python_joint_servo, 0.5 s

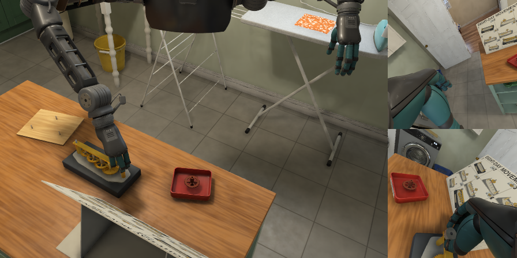R joints 104 41 -133 95 -104 21 -146, 601 -183 104, 0 0 -100, 84 54 0, 22, tips 15 28 124, 24 65 125, 6 66 125, -10 40 66. L joints 55 121 -44 128 103 -55 17, 382 467 377, 0 0 -100, -100 0 0, 96, tips 15 12 123, 21 -106 124, 4 -106 125, -13 -107 122. Torso joints 495. Base. Camera 1291 45 906, -73 0 -68, -3 100 3
right.servo_j([1.816, 0.718, -2.323, 1.653, -1.816, 0.372, -2.557])
right.gripper.move(0.022)
right.move_thumb(0.015, 0.028, 0.124)
right.move_index(0.024, 0.065, 0.125)
right.move_middle(0.006, 0.066, 0.125)
right.move_ring(-0.010, 0.040, 0.066)
left.servo_j([0.967, 2.117, -0.768, 2.225, 1.798, -0.968, 0.288])
left.gripper.move(0.096)
left.move_thumb(0.015, 0.012, 0.123)
left.move_index(0.021, -0.106, 0.124)
left.move_middle(0.004, -0.106, 0.125)
left.move_ring(-0.013, -0.107, 0.122)
torso.move(0.495)
base.move(0.000, 0.000, 0.000)

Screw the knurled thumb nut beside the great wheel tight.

right.servo_j([1.679, 0.715, -2.116, 1.743, -2.307, 0.871, -1.673])
right.gripper.move(0.005)
right.move_thumb(0.016, 0.037, 0.122)
right.move_index(0.024, 0.061, 0.124)
right.move_middle(0.007, 0.060, 0.123)
right.move_ring(-0.010, 0.040, 0.061)
